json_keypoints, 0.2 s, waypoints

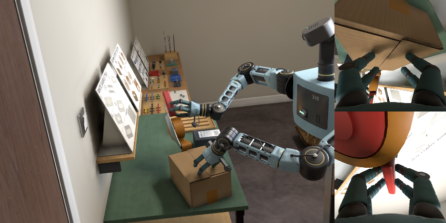R 575 -446 1078, 93 -31 19, 9 71 70, 16, tips 18 -17 130, 19 15 130, -19 16 130, -19 -16 131. L 578 -70 950, 22 -60 -77, 94 35 0, 62, tips 18 39 131, 19 -39 131, -19 -33 131, -19 33 131. Base. Camera 1080 1228 1756, -25 -89 -37, -94 31 -11
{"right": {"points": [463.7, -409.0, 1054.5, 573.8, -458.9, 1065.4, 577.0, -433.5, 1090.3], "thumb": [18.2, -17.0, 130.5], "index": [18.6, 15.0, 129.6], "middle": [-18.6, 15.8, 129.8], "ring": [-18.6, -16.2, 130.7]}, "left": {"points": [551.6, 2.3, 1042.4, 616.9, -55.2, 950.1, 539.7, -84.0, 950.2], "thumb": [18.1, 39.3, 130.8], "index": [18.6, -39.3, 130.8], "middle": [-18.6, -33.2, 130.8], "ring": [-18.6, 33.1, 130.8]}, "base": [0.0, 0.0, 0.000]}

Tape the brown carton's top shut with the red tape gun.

{"right": {"points": [464.0, -382.2, 1074.3, 574.8, -421.8, 1100.3, 576.5, -404.1, 1111.3], "thumb": [18.6, 5.8, 119.9], "index": [17.6, -9.1, 117.6], "middle": [-18.6, -13.6, 113.8], "ring": [-18.6, 14.4, 113.8]}, "left": {"points": [552.2, 2.2, 1038.4, 609.4, -58.2, 946.1, 548.7, -81.0, 946.2], "thumb": [18.2, 34.9, 130.6], "index": [18.6, -33.3, 130.8], "middle": [-18.6, -33.5, 130.8], "ring": [-18.6, 33.9, 130.8]}, "base": [0.0, -0.1, 0.000]}
